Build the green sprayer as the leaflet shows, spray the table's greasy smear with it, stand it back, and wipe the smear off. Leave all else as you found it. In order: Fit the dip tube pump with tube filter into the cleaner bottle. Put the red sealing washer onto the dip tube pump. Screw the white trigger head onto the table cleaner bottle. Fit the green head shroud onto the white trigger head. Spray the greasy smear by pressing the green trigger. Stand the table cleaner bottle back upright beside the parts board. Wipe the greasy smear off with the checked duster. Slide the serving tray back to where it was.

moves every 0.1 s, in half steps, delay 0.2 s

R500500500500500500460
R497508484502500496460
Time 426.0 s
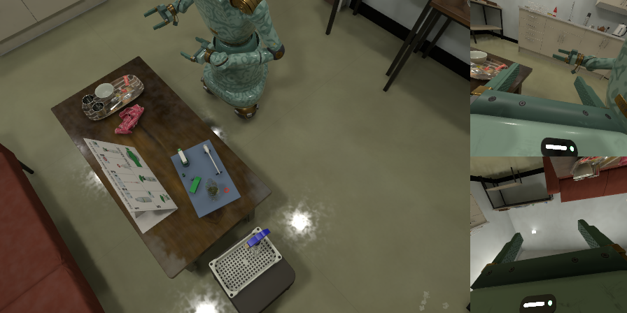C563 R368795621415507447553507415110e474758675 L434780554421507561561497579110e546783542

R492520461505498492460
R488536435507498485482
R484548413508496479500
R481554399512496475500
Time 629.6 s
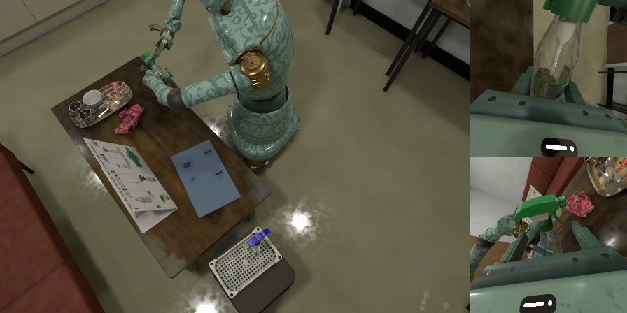C563 R389783539459520411450577540089e441723631 L401804522505574567580457541056e438734432

hold
hold
hold
hold
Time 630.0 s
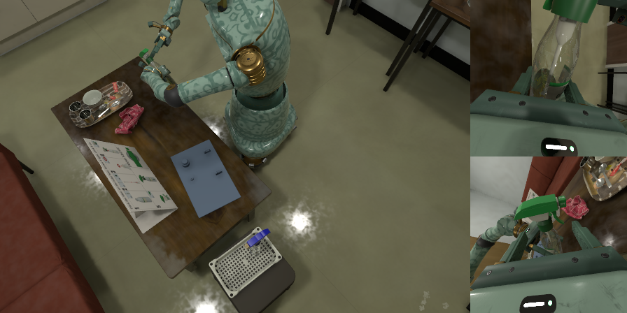C563 R387783543459520411450577540089e440723635 L399804526505574567581457541056e436734436

hold
R487514471 L500508496
R473530442 L497520490500498500500
R470536434 L495528488502496500500
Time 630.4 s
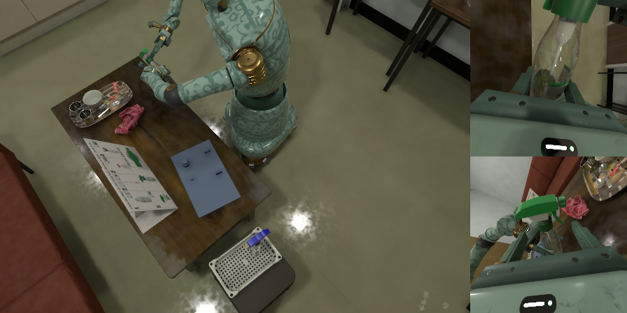C563 R387783543459520411450577540089e440723635 L399804525505574567581457541056e436734436

R475532444500500500500 L495526488
R482526459 L497520492500498500500
R488520473500500500478 L499514494500498500500
R495510488 L500506496
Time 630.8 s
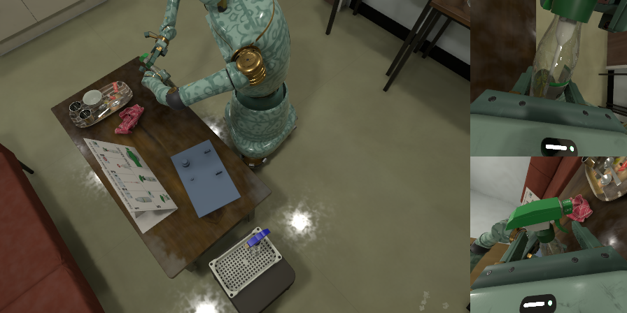C563 R381790530459520411450577540089e429731627 L398809523504573568580457542056e437738435

R500504496500500500460
R502498498500500500472
R502496502
hold
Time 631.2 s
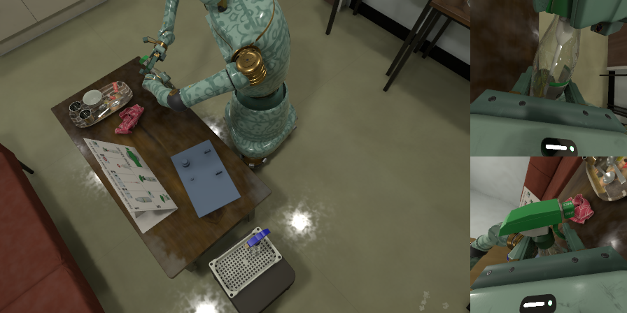C563 R379793526460519411449577539047e426734624 L398812522504573568579457543056e438740435

R502496498500500500519
R500500498
R500502500
hold
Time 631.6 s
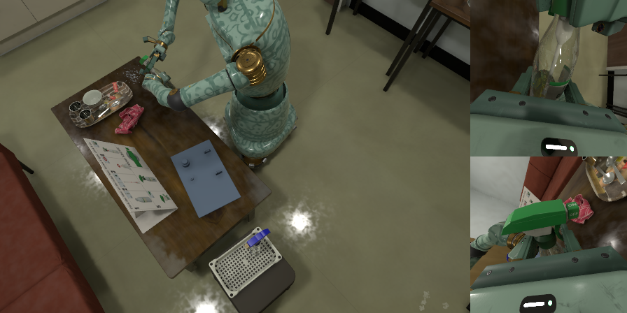C563 R379793526459520411449576540049e426734624 L398811522504573568579456542056e438740435

R504498498500500498473
hold
R504496498
hold
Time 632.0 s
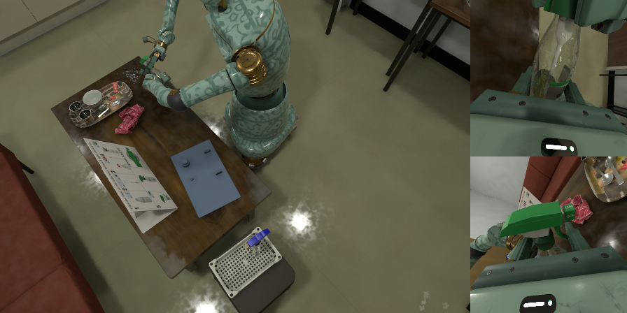C563 R379793526459520411450576540051e426734624 L398812522504573568579457543056e438740435

R504498498498500500540
R502500500
R502500500498498498500
R500500500
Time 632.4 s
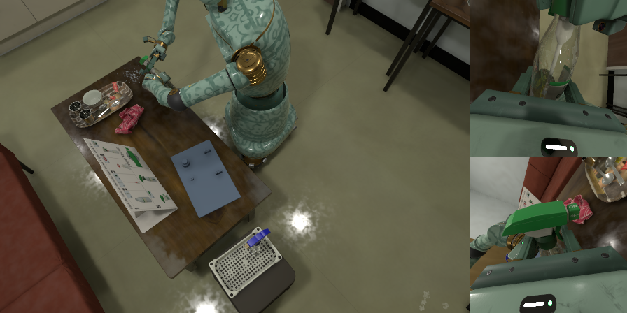C563 R379793526459520411449576541056e426734624 L398812522504574568579456543056e438740435

hold
hold
hold
hold
